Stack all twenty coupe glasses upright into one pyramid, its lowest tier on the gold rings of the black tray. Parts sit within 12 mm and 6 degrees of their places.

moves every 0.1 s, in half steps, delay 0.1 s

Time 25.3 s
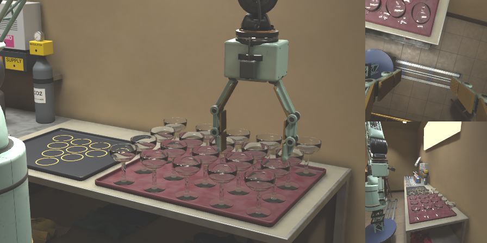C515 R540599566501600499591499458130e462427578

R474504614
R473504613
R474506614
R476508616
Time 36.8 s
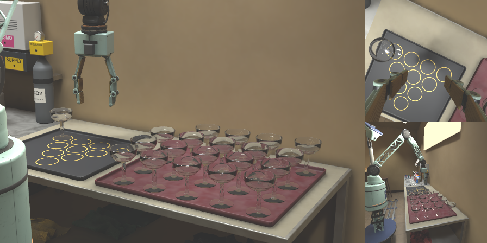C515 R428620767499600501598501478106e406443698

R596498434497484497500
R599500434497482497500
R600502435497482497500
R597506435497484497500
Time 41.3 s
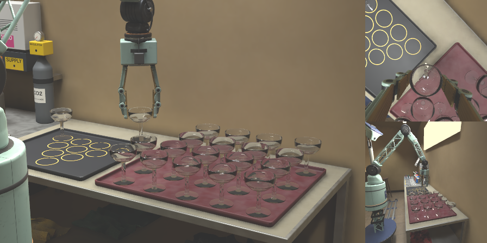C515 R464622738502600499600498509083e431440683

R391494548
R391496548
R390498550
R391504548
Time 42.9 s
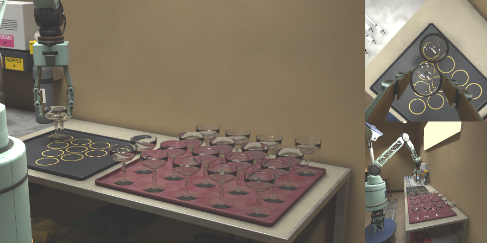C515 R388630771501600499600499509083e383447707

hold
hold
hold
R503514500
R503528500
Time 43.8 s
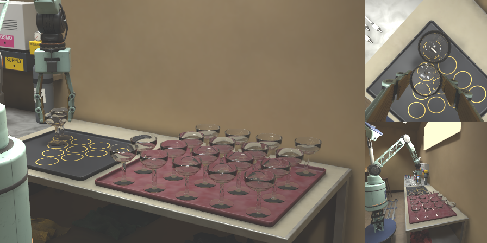C515 R389636771500600500600500509083e384451710

hold
R500500500500500500500
hold
hold
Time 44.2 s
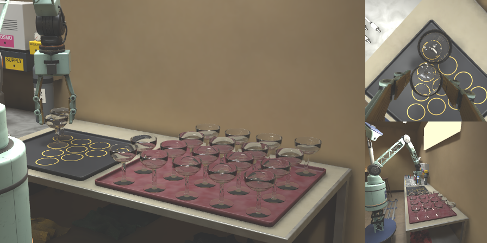C515 R389638771500600500600500509098e384452711

hold
hold
hold
R500476500
R503450497500502500500
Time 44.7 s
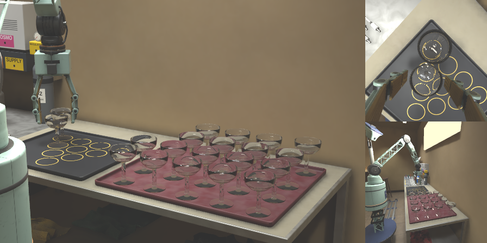C515 R389638771500600500600500509106e384452711

R517436486500508500500
R536444472500516500500
R560458451498526501500
R579466435498532501500
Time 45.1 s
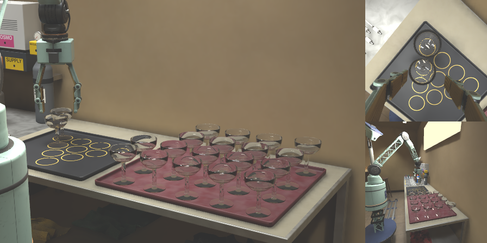C515 R394626767500600501600500502106e385444703

R588476430500536500500
R586482429499538498500
R582488432496540498500
R580492437496542498500
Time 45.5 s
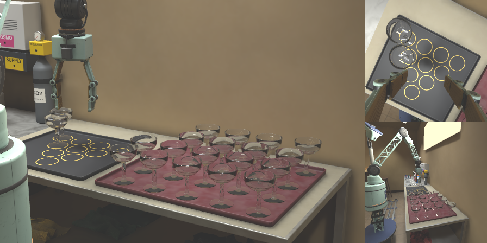C515 R411621753499600502597501475106e396436693

R577494439496540498500
R574494436497540497500
R574498439497540497500
R574500439497540497500
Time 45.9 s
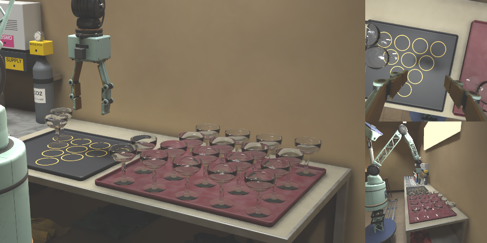C515 R427620740499600501586501449106e406433685

R575500441496540498500
R576502438496540498500
R577504436497540497500
R579506435497540497500
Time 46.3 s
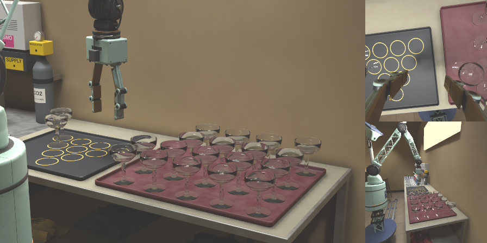C515 R443620728499600501568501426106e417431678

R583510434497540497500
R588512430497538497500
R586516429497536497500
R582522432497532497500
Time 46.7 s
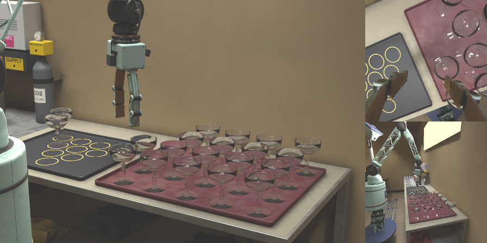C515 R460622714499600501545502410106e428431671

R563528451497524497500
R542528466497516497500
R518518484
R506510495
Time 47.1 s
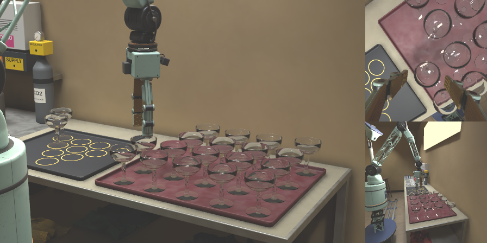C515 R471627705499600501530502405106e440434667

R500502500497500497500
hold
hold
R500514503
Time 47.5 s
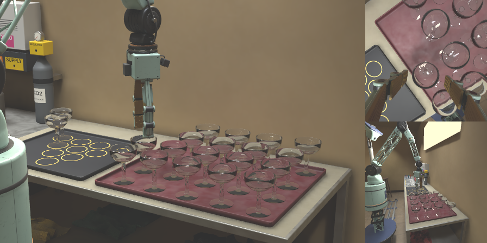C515 R472627705500600500529500404106e440435668

R501530504
R501542504
R500542500500500500484
R500536500
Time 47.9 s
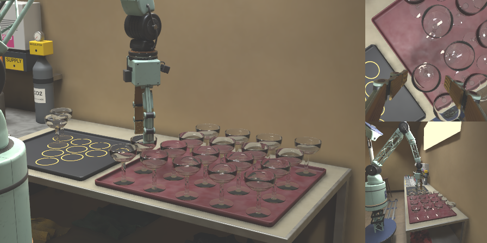C515 R472633705500600500530500404106e443438672

R500526500
hold
R500502500
hold
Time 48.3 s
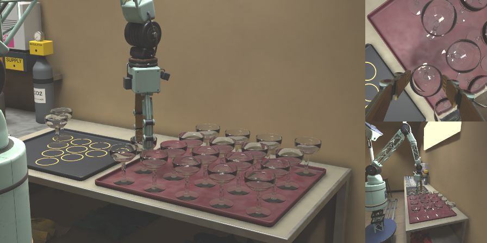C515 R472638705500600500530500404090e446442675

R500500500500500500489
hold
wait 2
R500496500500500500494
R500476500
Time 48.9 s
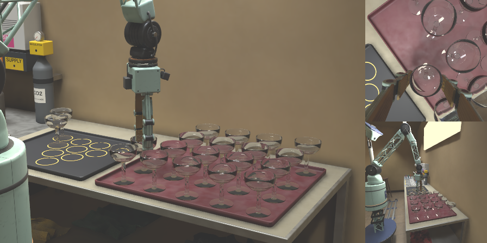C515 R472638705500600500530500404082e446442675

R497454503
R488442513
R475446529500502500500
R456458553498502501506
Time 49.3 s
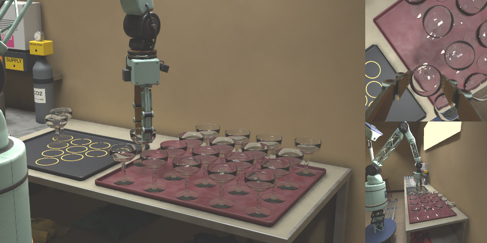C515 R471630706500600501530500404083e441437671

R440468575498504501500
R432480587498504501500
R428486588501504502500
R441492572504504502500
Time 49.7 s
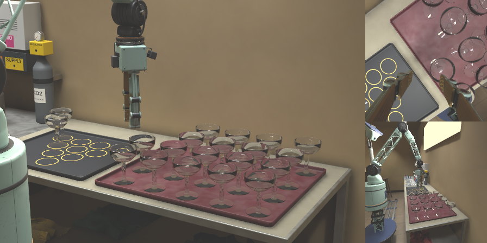C515 R460623720501600499527498404079e429434675

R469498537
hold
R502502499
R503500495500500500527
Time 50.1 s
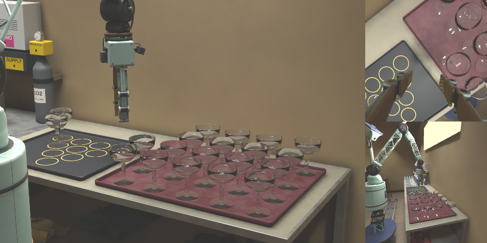C515 R452622729501600499525499403079e423434679

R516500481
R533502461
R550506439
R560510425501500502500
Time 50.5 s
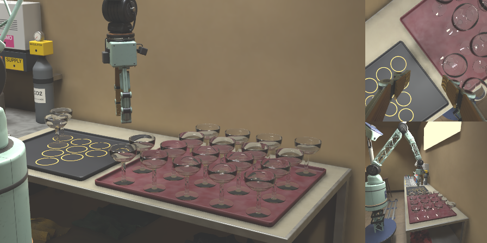C515 R455622725501600499525499403099e425434677

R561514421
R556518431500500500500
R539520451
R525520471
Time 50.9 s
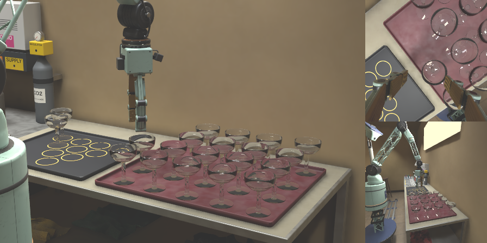C515 R467625710500600501525501403106e436433670

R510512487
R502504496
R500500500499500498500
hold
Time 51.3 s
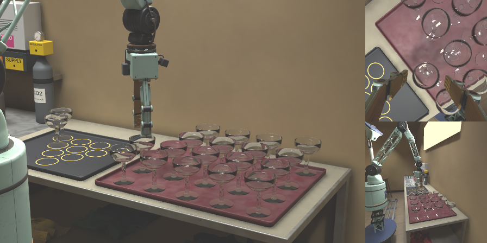C515 R470627706500600501525501403106e439435669

hold
R498512501
R498528501
R498542501
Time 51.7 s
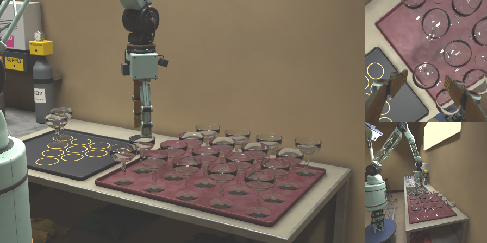C515 R471628706500600500525500403106e439435670

R500544500498500501483
R500536500
R500524500
R499510498
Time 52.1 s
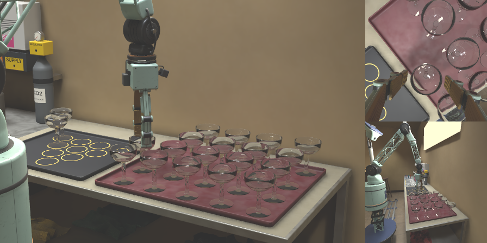C515 R471637707499600499525499403106e444441675

R500504500502500499500
hold
R500498500500500500490
R500500500500500500500
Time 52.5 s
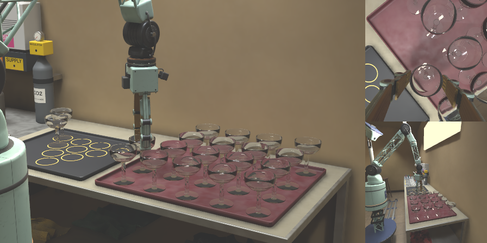C515 R470638706500600500525500403089e445442676

hold
R500500500500500500493
hold
hold
